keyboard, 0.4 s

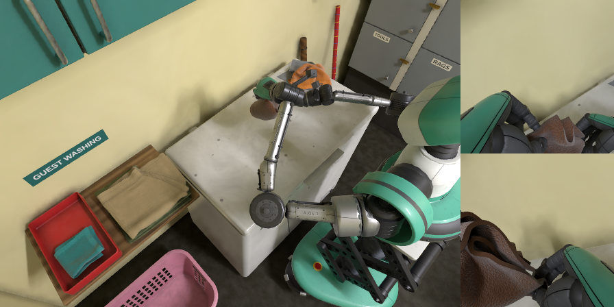R 127 885 790, -72 41 -56, -62 -4 78, 0, tips 14 49 120, 21 59 126, 3 59 125, -13 52 122, -28 54 110. L 111 759 754, 8 95 30, 58 20 -79, 0, tips 16 -40 122, 16 -60 124, 7 -45 63, -10 -43 56, -22 -42 51. Base. Camera 1906, -3 83 56, 100 4 0

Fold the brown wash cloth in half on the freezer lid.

R> d31 r40 w24 i9 e2 l8 middle 0 -1 -1 ring 0 -1 0 L> a3 s3 i2 e1 l3
